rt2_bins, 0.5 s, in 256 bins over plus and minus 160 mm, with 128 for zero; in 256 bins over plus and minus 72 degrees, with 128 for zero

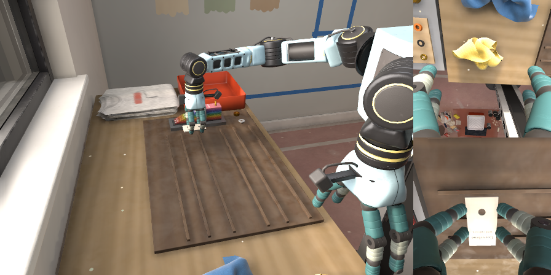R 522 -396 895, 0 0 -100, 4 100 0, 36, tips 18 -26 131, 19 26 131, -19 26 131, -19 -26 131. L 419 260 1071, 0 0 -100, 0 -100 0, 112, tips 19 66 131, 19 -66 131, -19 -66 131, -19 66 131. Base. Camera 704 509 1434, -20 -82 -54, -97 25 -1

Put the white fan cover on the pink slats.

0 77 51 145 128 128 128 208 128 130 128 128 126 128 128 126 127 128 130 127 128 128 128 128 128 128 0 128 128 128 128 128 128 128 128 128 128 128 128 128 128 128
